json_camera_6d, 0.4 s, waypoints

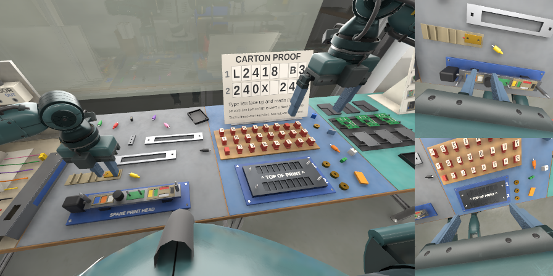R 264 -72 394, 0 71 71, 99 -10 10, 110. L -282 95 459, -1 71 70, 100 -4 5, 32. Base. Head -8 45. Camera 1300, 0 -71 -71
{"right": {"position": [0.264, -0.072, 0.394], "rotation": [-0.139, -0.699, 0.701, 0.990, -0.098, 0.098], "gripper": 0.110}, "left": {"position": [-0.282, 0.095, 0.459], "rotation": [-0.065, -0.700, 0.711, 0.998, -0.038, 0.054], "gripper": 0.032}, "base": [0.000, 0.000, 0.000], "head": [-0.141, 0.785]}

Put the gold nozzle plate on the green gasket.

{"right": {"position": [0.263, -0.073, 0.393], "rotation": [-0.139, -0.700, 0.701, 0.990, -0.098, 0.098], "gripper": 0.110}, "left": {"position": [-0.304, 0.081, 0.491], "rotation": [-0.742, -0.474, 0.474, 0.670, -0.518, 0.532], "gripper": 0.032}, "base": [0.000, 0.000, 0.000], "head": [-0.140, 0.785]}
